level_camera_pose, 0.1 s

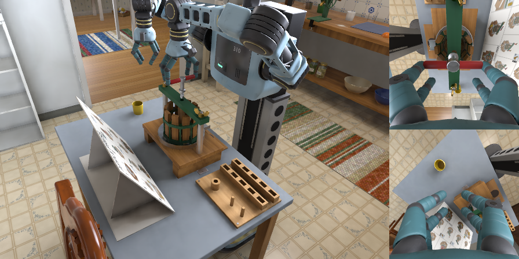R -181 443 1085, 0 100 -1, 100 0 -5, 25, tips 19 -21 131, 19 21 131, -19 21 131, -19 -20 131. L -39 423 897, 0 100 0, -83 0 -56, 96, tips 18 54 130, 19 -58 130, -19 -46 132, -19 45 132. Base. Camera 734, 2 59 81, 100 -4 0
R455611521500600499600500495025t500500500i500500500m500500500r500500500 L490606474500600500417500444096t500500500i500500500m500500500r500500500 B500500500

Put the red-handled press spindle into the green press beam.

R455611521500600499600500495026 L490607474502600499417501444080t500494501i500512502
